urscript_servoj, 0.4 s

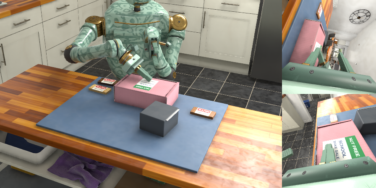R joints 94 25 -61 84 -116 65 -27, 684 2 103, 40 72 -56, 88 -48 1, 0. L joints 54 -12 -36 125 5 -112 -36, 596 46 167, 98 1 -19, 19 -5 98, 60. Torso joints 162. Base. Camera 2083 -199 774, -88 10 -47, 11 99 1
servoj([1.6471, 0.4357, -1.0733, 1.4733, -2.0163, 1.1396, -0.4710]) # right
rq_move(255) # right
servoj([0.9414, -0.2119, -0.6240, 2.1742, 0.0800, -1.9547, -0.6207]) # left
rq_move(116) # left
set_torso([0.162])
set_base([0.000, 0.000, 0.0000])

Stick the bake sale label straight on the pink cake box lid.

servoj([1.6762, 0.3971, -1.0633, 1.2679, -1.9165, 1.1648, -0.6689]) # right
rq_move(254) # right
servoj([0.9438, -0.2121, -0.6251, 2.1694, 0.0763, -1.9526, -0.6182]) # left
set_base([0.000, 0.000, 0.0004])
